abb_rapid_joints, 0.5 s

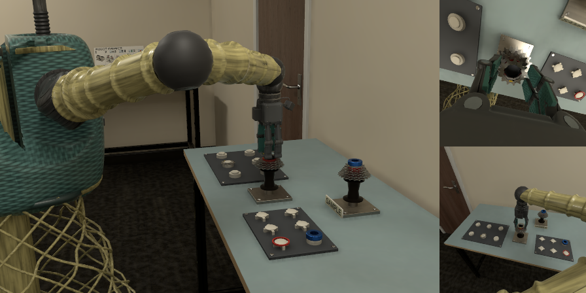R joints 137 68 41 120 -78 -79 56, 607 -399 149, 0 1 -100, -22 -97 -1, 54. Torso joints 617. Base. Camera -95 -1577 564, 40 87 -28, 91 -42 -3
MoveAbsJ [137.3,68.3,41.1,119.5,-77.8,-78.8,55.8], vmax, fine, tool0;
g_MoveTo 54.2;
Set_torso [617.0];
Set_base [0.0,0.0,0.0];

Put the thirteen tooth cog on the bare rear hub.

MoveAbsJ [136.9,68.3,40.7,119.5,-78.1,-78.2,55.7], vmax, fine, tool0;
g_MoveTo 45.0;
